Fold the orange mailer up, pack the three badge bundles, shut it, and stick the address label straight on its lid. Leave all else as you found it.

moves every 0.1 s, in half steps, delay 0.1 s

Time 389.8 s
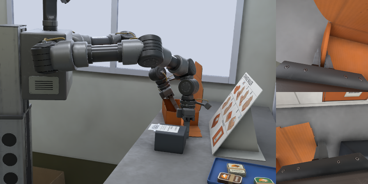C512 R558618597500599489500489401000e514525571 L560612696554584500500500400009e487529741

R501502520
R501502515
hold
R501500511
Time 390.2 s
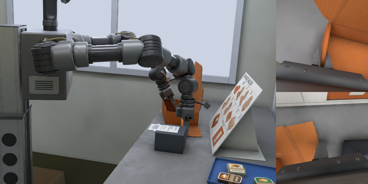C512 R558618600500599488500488401000e514525573 L560612696554584500500500400009e487530741

R501496511
R501490511
R502482508
R502472510507500501500e497472488
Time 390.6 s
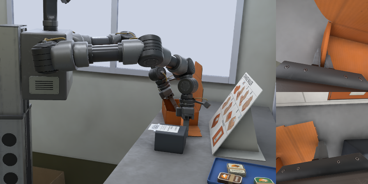C512 R558617600500599488500488401000e514524573 L560613697554584500500500400010e487530742

R502464514513500500500 Le502496495
R501458521518500500500
R501454530520498499500
R501456544522494500500
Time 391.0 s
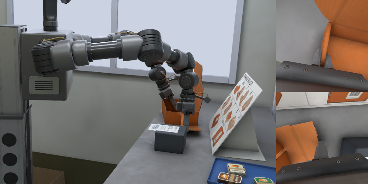C512 R558609602500600496499496400000e513518567 L560613697554584500500500400009e487528741

R502464555525492501520
R502486561529496501500
R502504561533498500500
R501516544524500500500
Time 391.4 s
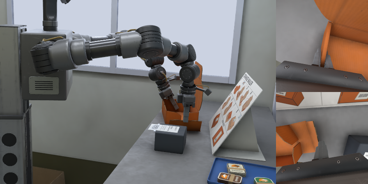C512 R558603611500599513502513401010e513518563 L560613697554584500500500400009e487528741

hold
R503502505504500500500
hold
hold
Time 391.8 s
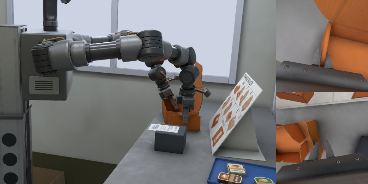C512 R558604615501598520503520402019e513519561 L560613697554584500500500400009e487528741

hold
hold
R500522500505502502500
R500542500510506502500
